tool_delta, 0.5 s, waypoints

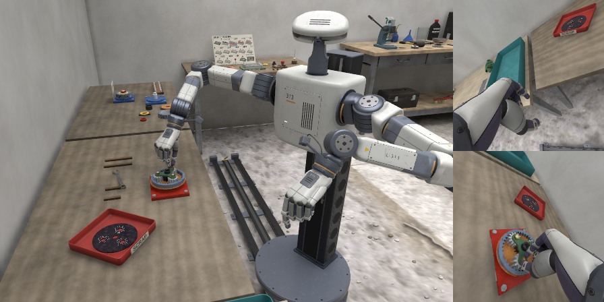R -222 621 1172, 0 100 0, -49 -1 -87, 0, tips 15 35 124, 16 57 126, 7 44 74, -10 40 65, -22 39 59. L 180 542 714, 0 100 0, 84 0 54, 32, tips 15 -14 124, 15 -79 126, 6 -43 74, -9 -40 66, -21 -39 60. Base. Camera 705, 0 44 90, 100 1 0

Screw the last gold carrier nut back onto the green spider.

R499499505501500593500t500505498i501493498m500500495r500500496l501500496 L500500500500500500501t500501500i500500500m500500500r500500500l500500500 B500500500
